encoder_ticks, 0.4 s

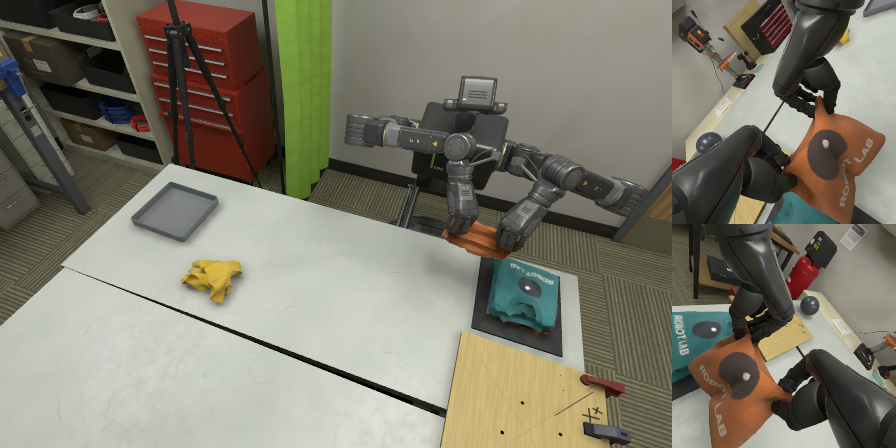R joints 136 13 -85 87 92 -78 50, 533 70 253, -4 0 -100, 88 48 -3, 7, tips 16 32 124, 21 52 126, 4 54 126, -13 49 122, -28 49 109. L joints 130 51 -77 101 98 -84 24, 536 183 252, -4 0 -100, -85 52 3, 3, tips 17 -33 125, 21 -53 126, 2 -50 126, -13 -47 122, -28 -49 109. Torso joints 104. Base. Camera 1333 -5 1026, -64 -23 -73, -36 93 2
3601,2201,1081,3043,3097,1160,2616,7,16,32,124,21,52,126,4,54,126,-13,49,122,-28,49,109,3526,2623,1175,3197,3164,1094,2320,3,17,-33,125,21,-53,126,2,-50,126,-13,-47,122,-28,-49,109,104,0,0,2048

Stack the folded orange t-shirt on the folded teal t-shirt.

3600,2206,1082,3046,3097,1160,2614,0,19,66,110,19,31,116,5,43,120,-13,47,121,-28,48,109,3527,2619,1174,3196,3162,1093,2322,0,20,-69,109,19,-32,116,5,-39,120,-12,-47,122,-27,-49,109,104,-17,100,2058
